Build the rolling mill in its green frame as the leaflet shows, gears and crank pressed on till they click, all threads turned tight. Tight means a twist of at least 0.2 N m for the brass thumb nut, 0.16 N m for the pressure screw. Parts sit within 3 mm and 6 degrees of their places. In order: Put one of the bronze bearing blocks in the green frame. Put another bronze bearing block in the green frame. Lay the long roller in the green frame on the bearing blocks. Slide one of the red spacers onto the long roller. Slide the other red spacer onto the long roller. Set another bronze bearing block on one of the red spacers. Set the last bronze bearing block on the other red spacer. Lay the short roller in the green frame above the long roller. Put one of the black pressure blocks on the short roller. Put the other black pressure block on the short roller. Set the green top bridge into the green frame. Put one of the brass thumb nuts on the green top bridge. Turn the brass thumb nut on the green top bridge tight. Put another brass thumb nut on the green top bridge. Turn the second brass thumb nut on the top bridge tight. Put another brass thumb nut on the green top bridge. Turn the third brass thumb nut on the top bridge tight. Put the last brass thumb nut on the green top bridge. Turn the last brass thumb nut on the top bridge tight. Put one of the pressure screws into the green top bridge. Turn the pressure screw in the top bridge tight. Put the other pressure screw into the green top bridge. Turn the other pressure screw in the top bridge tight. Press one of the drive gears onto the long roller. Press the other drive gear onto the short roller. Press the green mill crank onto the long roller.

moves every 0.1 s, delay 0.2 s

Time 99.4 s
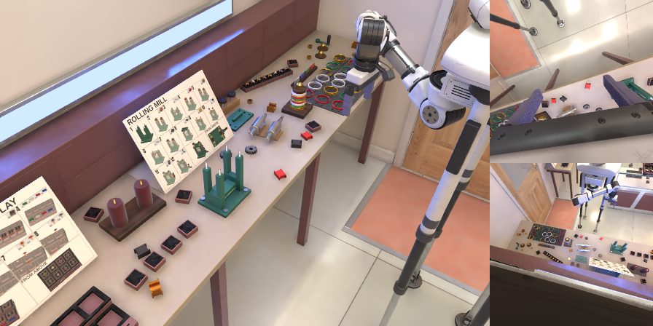C541 R582685520500600500432500427110e608659601

hold
B501498500
B504495501
B508489503
B513483504
B517477506
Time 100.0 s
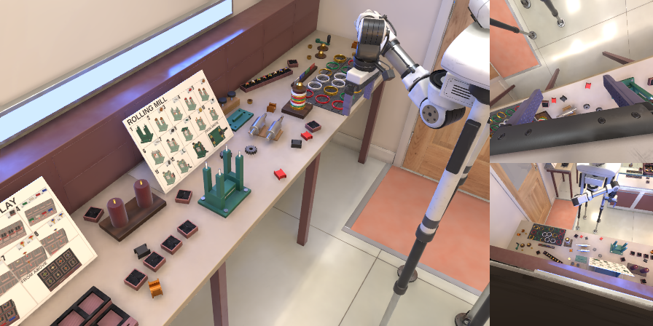C541 R582685521500600500432500426110e608659602

B521472507
B524468508
B527464508
B529461509
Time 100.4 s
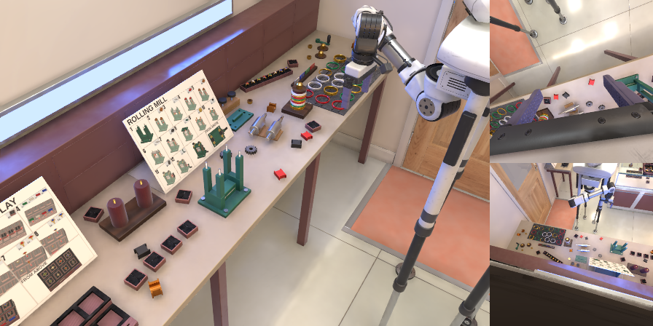C541 R583685531500600500434500425110e607659611

B531458510
B532457510
B533456510
B533456511
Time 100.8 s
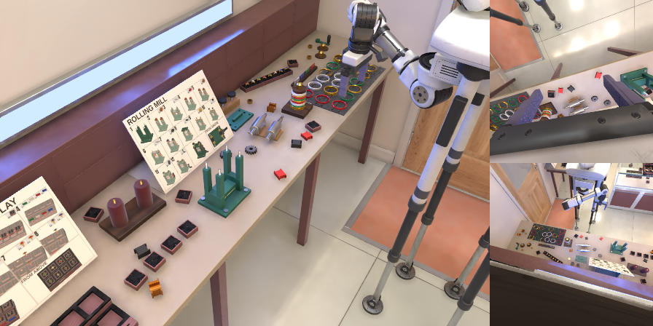C541 R584685549500600500436500424110e606659628

B532456511
B531458510
B530460509
B528463509
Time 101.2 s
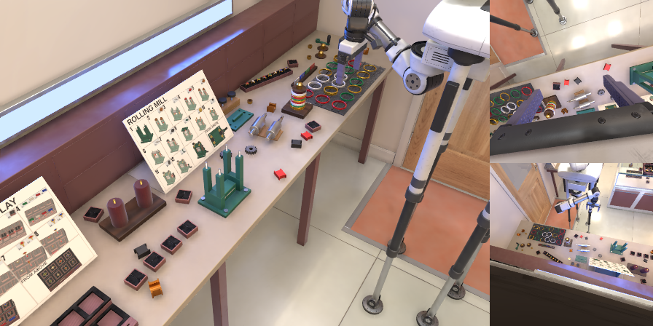C541 R584685568500600500438500422110e604659648

B525467508
B522471507
B518475506
B514480505
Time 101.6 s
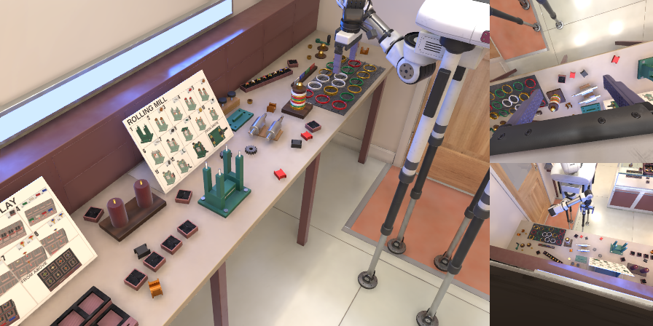C541 R584685584500600500440500420110e602659665

B510486503
B506492502
hold
hold
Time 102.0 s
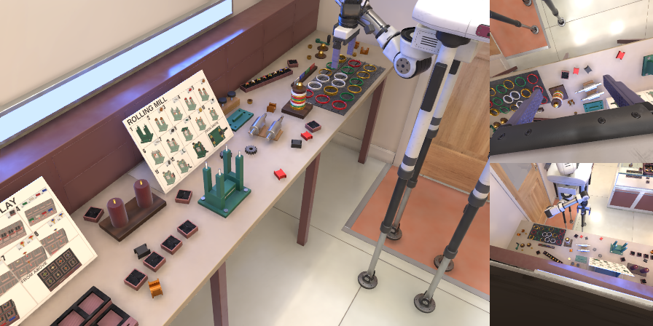C541 R584685591500600500441500419110e600659674

hold
hold
hold
R504505512499507500460
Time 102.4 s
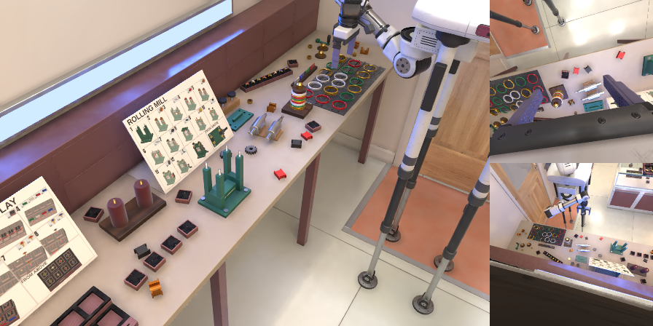C541 R584685591500600500441500419110e600659675

R509510525497516499460
R513515540496524499460
R516517548495528499500e562515544
R517519551495530499460e577513543
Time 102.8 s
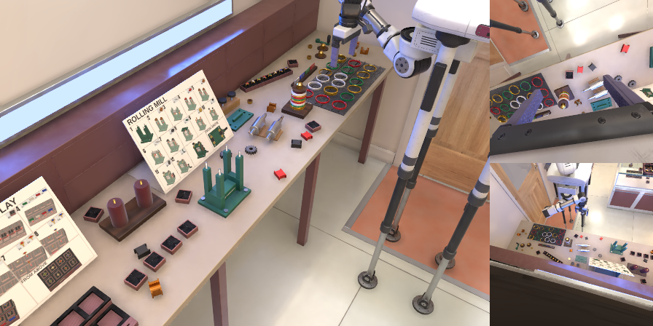C541 R586688598501600498430499429110e605661680

R517519551495531499460e578519536
R517519551495531498468e574529529
R516520552495532498500e574533521
R516520553495532499500e583524510
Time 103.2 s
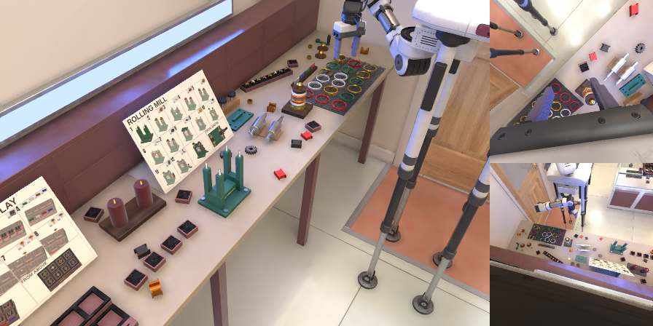C541 R594695619499599490406496465059e633669696

R517520553495532499500e598505496
R518519554495532499500e593505487
R517519554495532499500e576516484
R515520555495532500500e563526483
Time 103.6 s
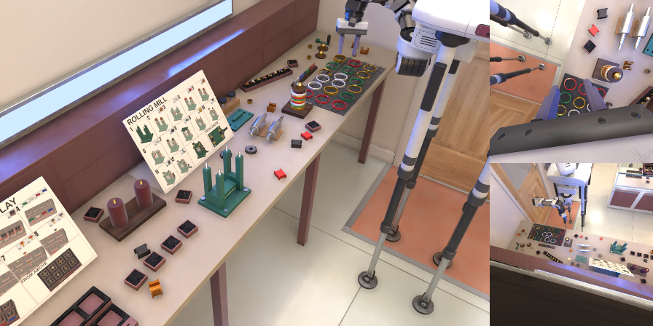C541 R601704641495598483401496511044e668678700

R515521555496532501500
R516520555497533503500
R516520555498533503500
R515520556498532504500
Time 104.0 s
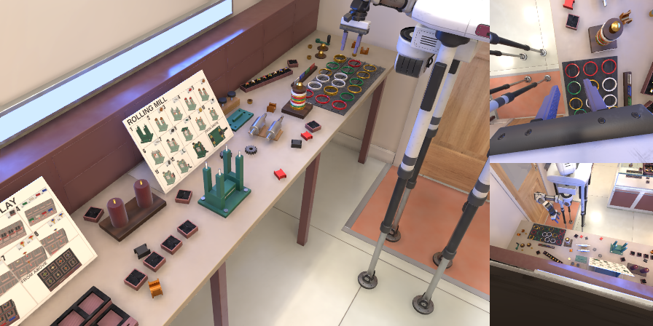C541 R606711660487597480413498549044e696687692

R515520556498532505500
R516520556499532505500
R516520557499533505500
R515520557499533505500
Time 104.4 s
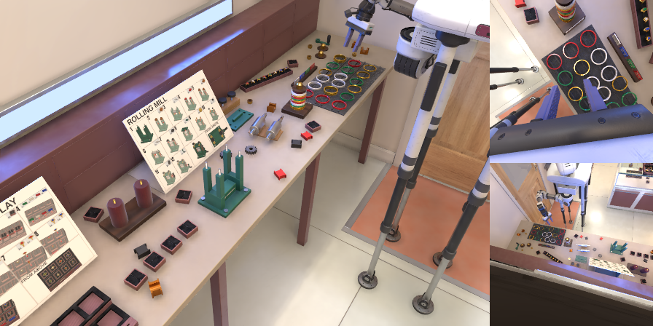C541 R614720686471595487449497586044e713697682

R515520557499532505500
R516520557499532505500
R517519558499532505500
R517519558500533505500
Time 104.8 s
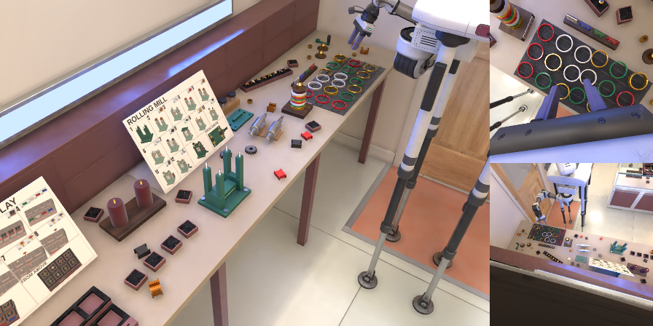C541 R621729709462592500493497600044e721704674

R517520559501533505500
R517520559502533504500
R518520559503533504500
R518520559505533503500
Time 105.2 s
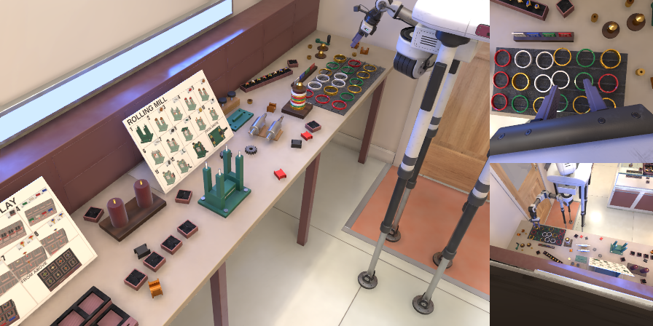C541 R628736729459590516533499594044e723709670

R518520559505532503500
R518519558506532502500
R519519558506533502500
R520519558506533502500
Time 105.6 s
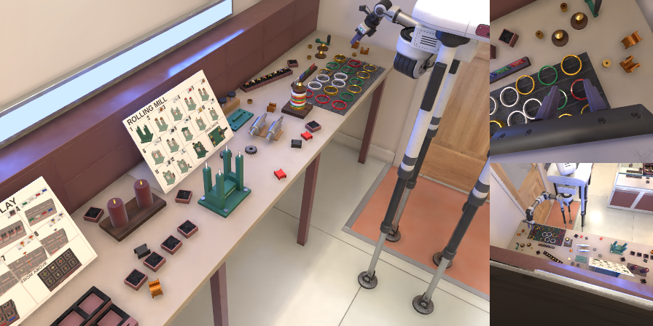C541 R637744753467587537572497569044e721712672

R520520557506533502500
R520520557506533502500
R520520556506532502500
R519519554506531501500
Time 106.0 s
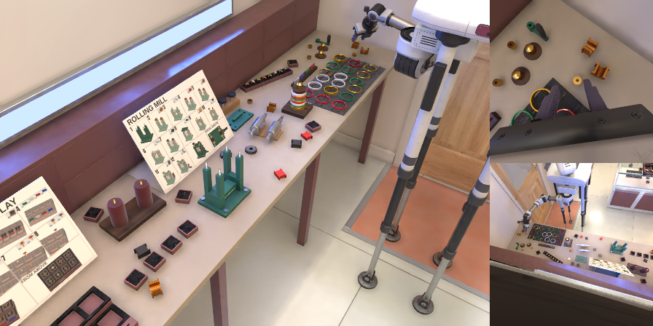C541 R646752777486583554595496530044e715715678

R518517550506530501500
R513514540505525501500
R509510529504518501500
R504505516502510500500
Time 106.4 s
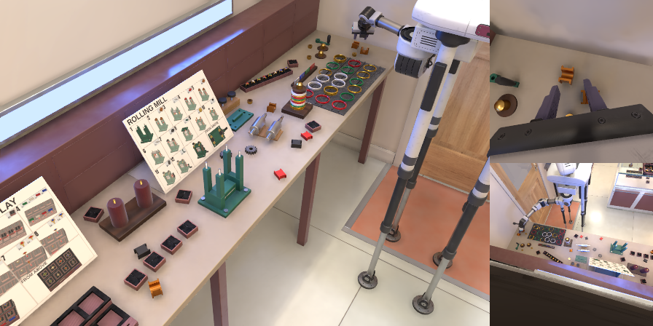C541 R657761801513578561598499481044e701718688

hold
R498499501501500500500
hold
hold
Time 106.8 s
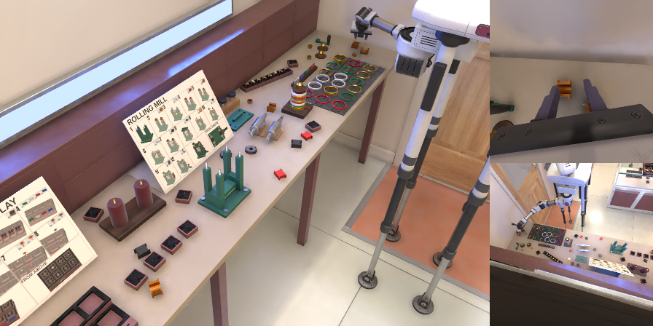C541 R659763806520577561595500469044e692718692

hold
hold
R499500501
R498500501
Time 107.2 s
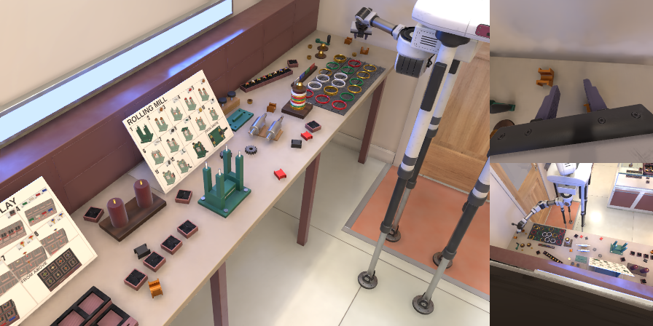C541 R659763806520577561595500469044e693718692

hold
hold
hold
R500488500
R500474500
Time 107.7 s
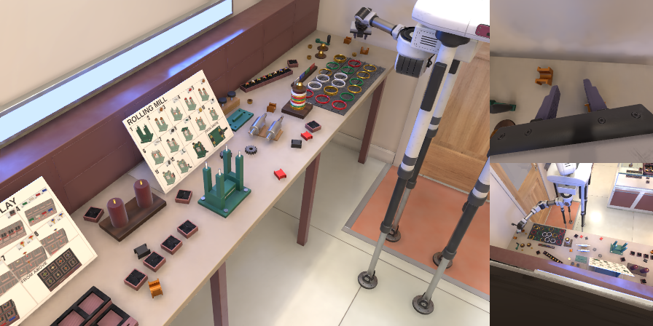C541 R658763807520577561595500469044e692718692

R501459500
R501452500
R500448501
R500447501
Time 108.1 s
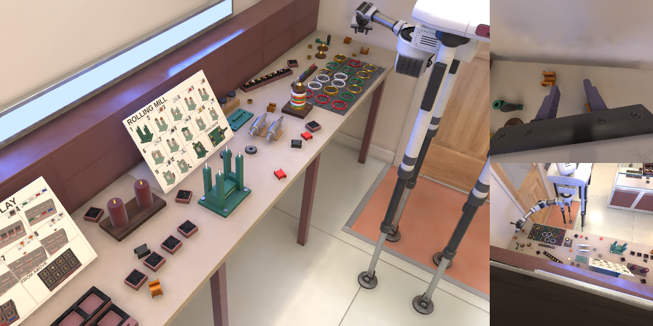C541 R658754807520576561595500469044e693714693

R500446500
R500446500
R500446500
R500447500
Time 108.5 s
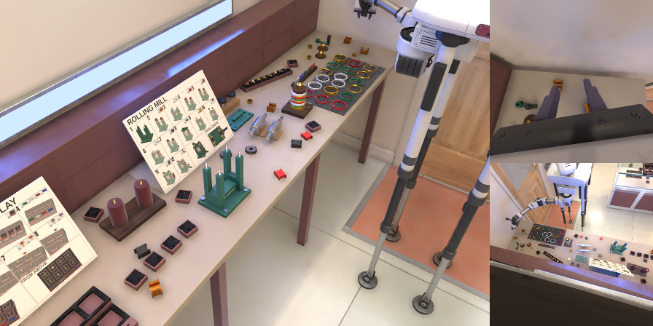C541 R658735807520576561595500469044e693703694

R500449501
R500453501
R500462500
R500473500
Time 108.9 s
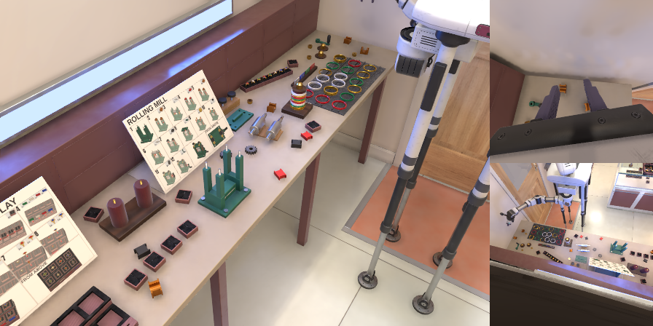C541 R658712807520577561595500469044e691691696

R500486500
hold
hold
hold
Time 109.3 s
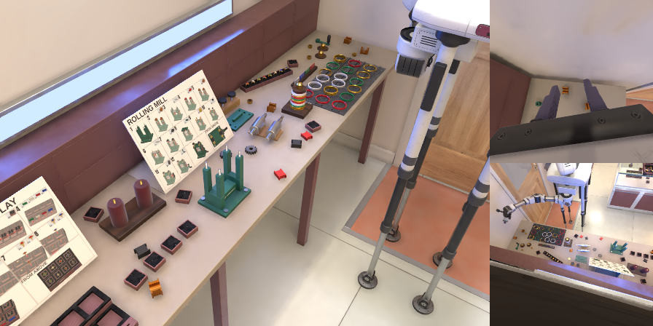C541 R658698807520577561595500469044e688684696

hold
hold
R501500500
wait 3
B500501501
B501504505
R500500500 B503509510
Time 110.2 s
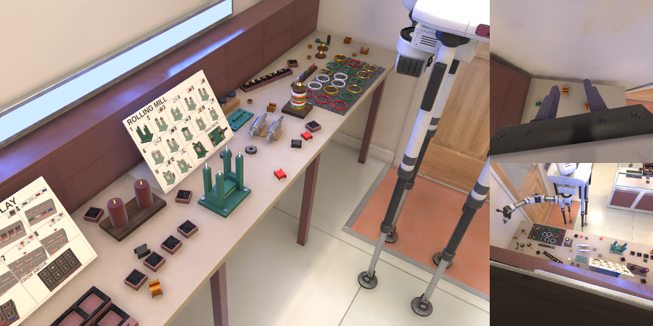C541 R658698807520576561595500469044e688684696

B506514516
B508518521
B509522527
B510527532
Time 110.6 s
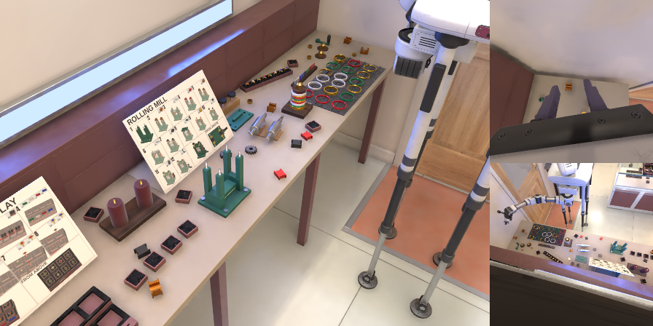C541 R650698804518577562596500472044e682684694

B512531536
B513534540
B514537544
B514540547
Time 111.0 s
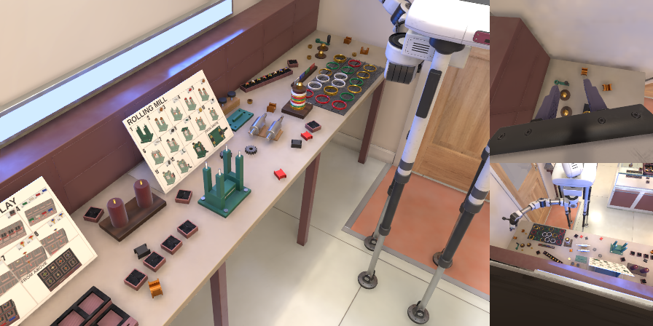C541 R621698792513577563598500480044e663684685

B515542550
B516544552
B517546554
B517547555
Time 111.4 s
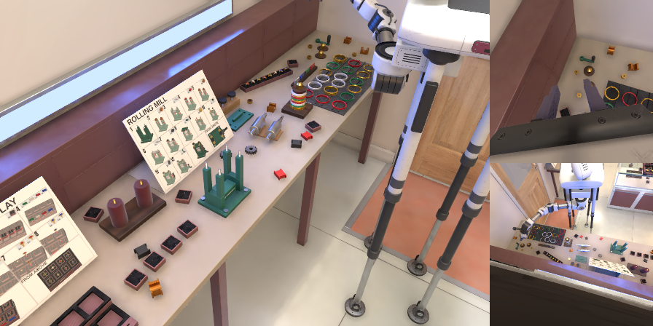C541 R579698769504576564600500493044e635684669

B517547556
B517547556
B517546555
B517545554
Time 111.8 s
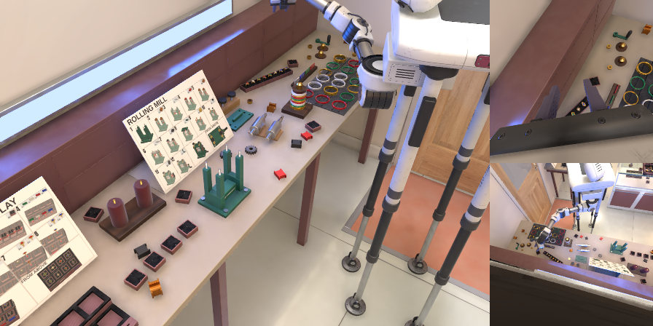C541 R534698735494576564600500509044e605684645

B516544552
B515542549
B515540546
B514537544
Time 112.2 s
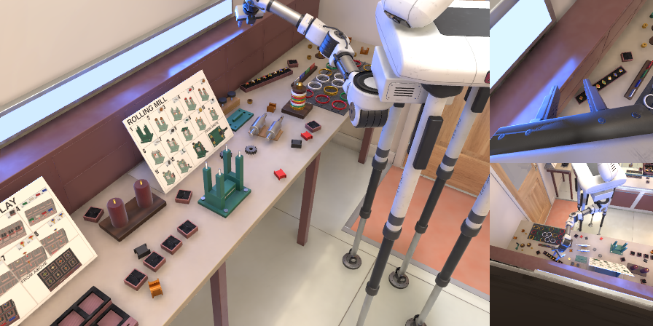C541 R495698695484576562597500524044e579684617

B513533540
B511529535
B510525530
B508522526
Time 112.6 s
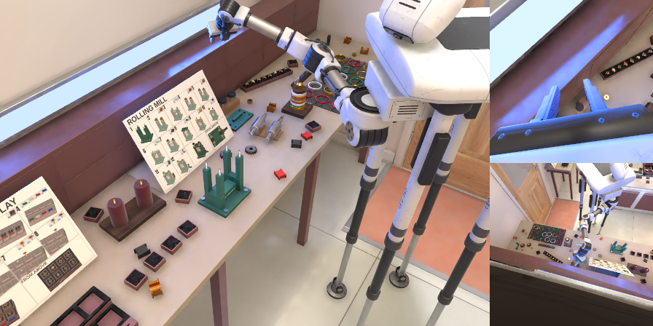C541 R471698662477576560594500535044e562684592

B507517521
B505513515
B504508510
hold
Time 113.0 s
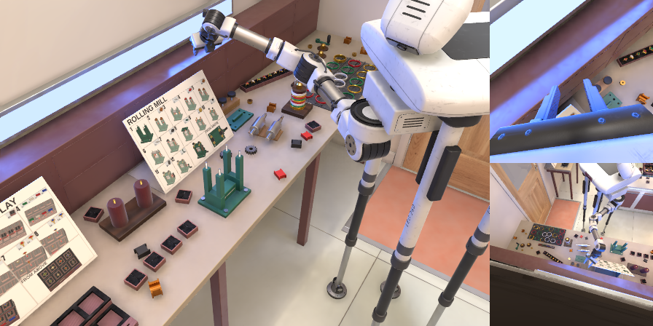C541 R456698637472576558590500543044e553684575

hold
hold
hold
hold
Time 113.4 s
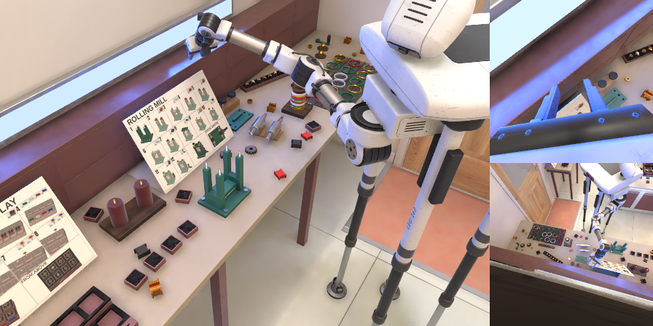C541 R452698629471576558589500545044e551684571

hold
hold
hold
R498504486499500499500
R496509471497500499500
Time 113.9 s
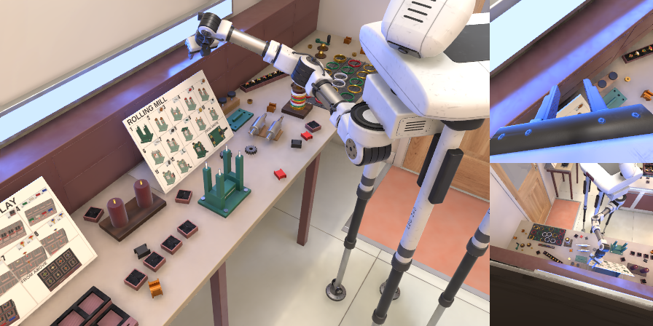C541 R452698629471576557589500545044e551684572

R494515454496501498500
R493519444495501498500
R491521435494501497500
R491522433493501497500
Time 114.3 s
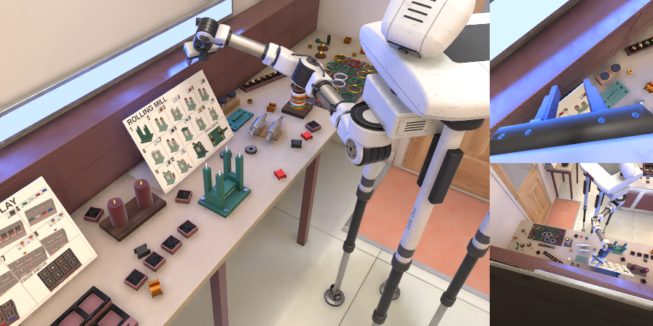C541 R450701619472579555589500545044e551686572

R491522431493501497500
R492523432494501497500
R491522431494501497500
R491522432493501497500e479497488
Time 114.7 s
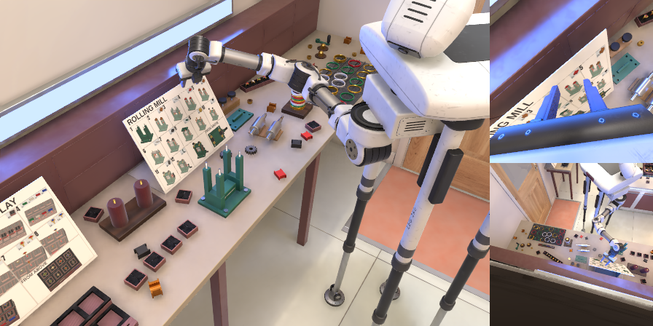C541 R446710592476584549590501543044e547690570

R491522432493501497500e480487487
R491521433494501497500e480482485
R491521432494501497500e476489482
R492522432493501497500e472499479
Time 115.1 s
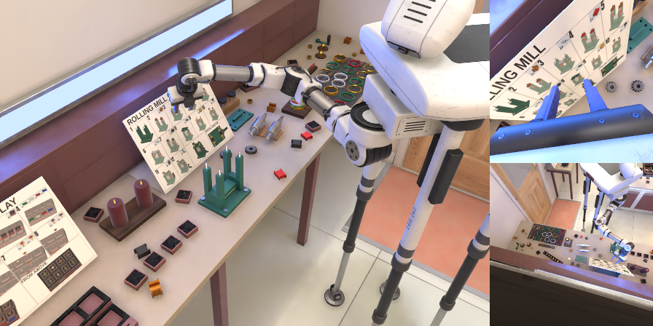C541 R443719564480589542591501542044e539690566

R492522432493501497500e472498477
R492522433493501497500e472499475
R491521432494501497500
R491522432493501497500
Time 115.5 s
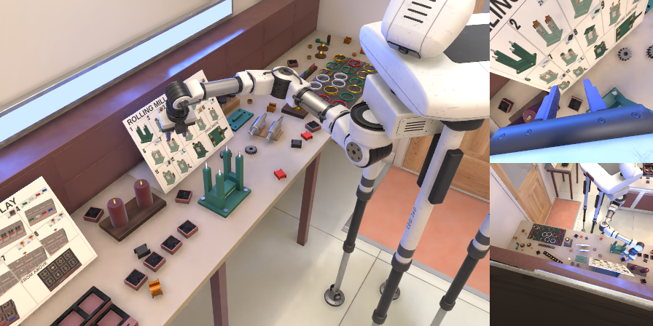C541 R439729536484593534591501540044e528687558

R491522432493501497500
R492522433494501498500
R492521432494501498500
R492522432494501498500
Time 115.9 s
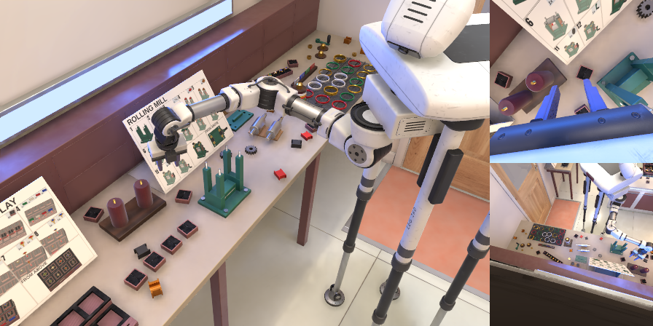C541 R435737508489596525592501539044e515690545

R491521433494501497500
R492522433494501497500
R492521432493501498500
R492522432493501498500
